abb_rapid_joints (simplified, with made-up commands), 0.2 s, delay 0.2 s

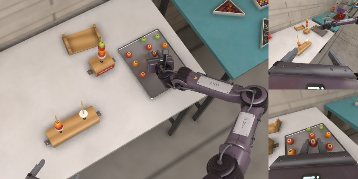R joints 50 81 -75 93 -16 -43 -65, 574 -575 879, 65 -52 -56, -63 -78 0, 28. L joints 84 65 -57 113 -60 30 -95, 488 101 1174, 21 -81 -55, -95 -29 8, 110. Torso joints 703. Base. Camera 253 191 2405, 17 -35 -92, -78 -62 9
T_ROB_R: MoveAbsJ [50.2,81.1,-75.2,92.9,-16.3,-43.1,-64.8], v10, fine, tool0;
T_ROB_R: g_MoveTo 28.4;
T_ROB_L: MoveAbsJ [84.2,65.1,-56.7,112.9,-60.4,30.0,-95.1], v10, fine, tool0;
T_ROB_L: g_MoveTo 110.0;
Set_torso [702.8];
Set_base [0.0,0.0,0.0];

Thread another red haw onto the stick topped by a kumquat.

T_ROB_R: MoveAbsJ [53.2,86.3,-70.9,103.5,-24.8,-42.8,-63.9], v300, fine, tool0;
T_ROB_R: g_MoveTo 26.9;
Set_base [0.2,0.0,0.0];
